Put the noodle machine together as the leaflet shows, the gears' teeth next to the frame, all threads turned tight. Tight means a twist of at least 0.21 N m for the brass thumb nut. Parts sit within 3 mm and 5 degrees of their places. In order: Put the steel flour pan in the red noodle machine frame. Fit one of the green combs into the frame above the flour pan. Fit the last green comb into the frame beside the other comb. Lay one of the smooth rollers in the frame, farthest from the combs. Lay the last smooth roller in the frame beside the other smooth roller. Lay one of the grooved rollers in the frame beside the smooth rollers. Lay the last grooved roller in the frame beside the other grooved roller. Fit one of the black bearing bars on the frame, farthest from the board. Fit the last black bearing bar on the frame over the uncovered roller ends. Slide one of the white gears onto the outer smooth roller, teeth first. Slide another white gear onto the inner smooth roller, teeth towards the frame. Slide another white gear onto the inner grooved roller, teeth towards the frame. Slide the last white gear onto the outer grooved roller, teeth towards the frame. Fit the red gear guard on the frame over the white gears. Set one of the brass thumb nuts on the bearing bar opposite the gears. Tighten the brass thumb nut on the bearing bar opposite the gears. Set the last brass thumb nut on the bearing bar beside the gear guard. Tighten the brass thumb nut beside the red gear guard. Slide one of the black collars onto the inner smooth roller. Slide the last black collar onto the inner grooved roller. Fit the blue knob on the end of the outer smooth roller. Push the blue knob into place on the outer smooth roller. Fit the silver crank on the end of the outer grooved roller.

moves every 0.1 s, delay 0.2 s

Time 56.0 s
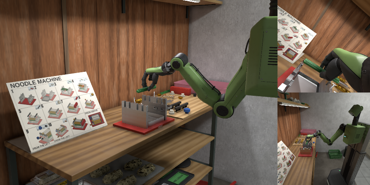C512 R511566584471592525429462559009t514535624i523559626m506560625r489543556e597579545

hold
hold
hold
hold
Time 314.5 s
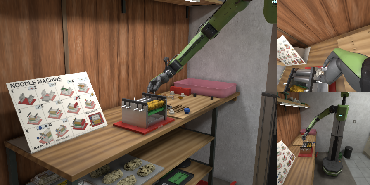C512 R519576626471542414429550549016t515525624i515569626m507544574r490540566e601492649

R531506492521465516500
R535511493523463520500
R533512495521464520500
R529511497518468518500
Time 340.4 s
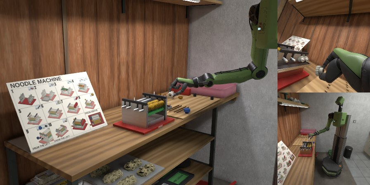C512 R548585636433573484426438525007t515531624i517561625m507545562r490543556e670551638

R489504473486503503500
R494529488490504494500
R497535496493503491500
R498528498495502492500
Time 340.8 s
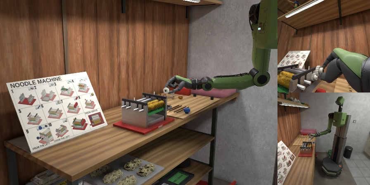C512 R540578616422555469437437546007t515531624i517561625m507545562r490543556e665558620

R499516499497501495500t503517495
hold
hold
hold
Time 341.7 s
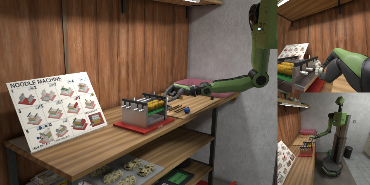C512 R539588615426560468434446552007t516531624i517561625m507545562r490543556e662559616

Rm500500501
hold
hold
hold
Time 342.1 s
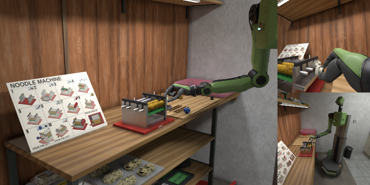C512 R539588615426560468434446552008t517530624i515562626m507545563r490543556e662559616

R500500500500500500500
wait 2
R499500500t499507498i501492498
R498501499501500501500
R498501498
R498500497501500502500
R498500498501500502500
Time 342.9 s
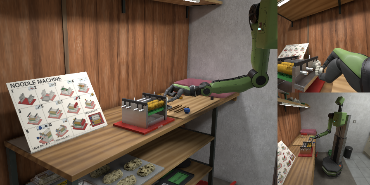C512 R539588615426559468434445551008t515530624i515562626m507545563r490543556e662559616

R498501498501500502500
R498501498501500502500
R498500498501500502500
R498501498
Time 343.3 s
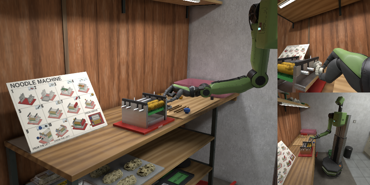C512 R538588614425558469435443550008t515530624i515562626m507545563r490543556e661559615

R498501498501500501500
R498500498501500502500
R499500499501500502500
R499500499501500502500
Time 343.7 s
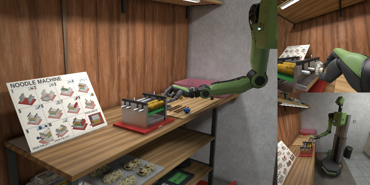C512 R537589613423557469436441549008t515530624i515562626m507545563r490543556e660559614

R498501498502500502500
R497500497
R497500496501500501500
R497500496501500502500
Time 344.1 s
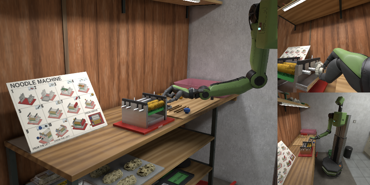C512 R536589613422555470438438548008t515530624i515562626m507545563r490543556e659559613

R497500496501500502500
R498500496501500502500
R498500496502500501500
R498500496502500501500
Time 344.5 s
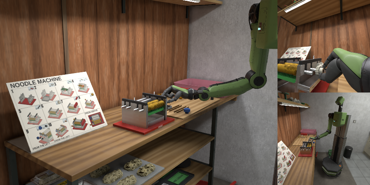C512 R535589611421553471440436547008t515530624i515562626m507545563r490543556e657559611

R498500497501500502500
R498500497501500502500
R498500498
R498500498501500501500
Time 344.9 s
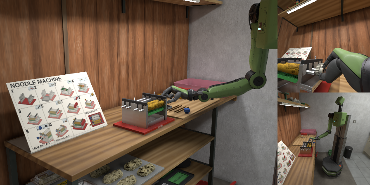C512 R534589610419552472441433546008t515530624i515562626m507545563r490543556e656560610

R499500498502500502500
R499500498
R499500498501500502500
R499500498501500502500
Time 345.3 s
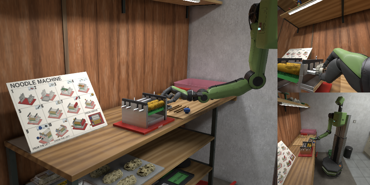C512 R533589609418551473443431544008t515530624i515562626m507545563r490543556e655560609

R499501498
R498500498501500501500
R497500496
R496500495
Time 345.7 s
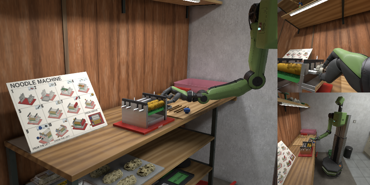C512 R533589608417550474444429543008t515530624i515562626m507545563r490543556e654560608

R496500495500500499500
R497500497499500499500
hold
hold
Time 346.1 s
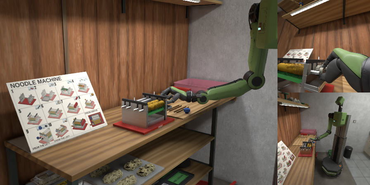C512 R531589606417550474444429543008t515530624i515562626m507545563r490543556e653560607

hold
Rt500503499i501496499
Rt500501500i500500501
Rt500499500i500502500
Rt500497500i499502499
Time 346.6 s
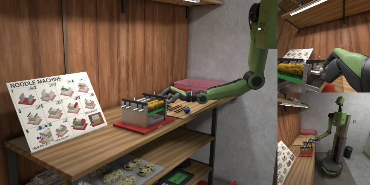C512 R531589606417550474444430544008t515530624i515562626m507545563r490543556e653560606

Rt500496500i499503499
Rt500496500i500504500
Rt500499500i500504500m500499503r500499503
Rt500499500i500503500
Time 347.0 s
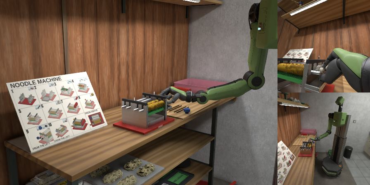C512 R531589606417550474444430544013t515527624i515565626m507545563r490543556e653560606

Rm500500502
Rm500500501
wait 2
R512493503t500498501
R522484506500499500500
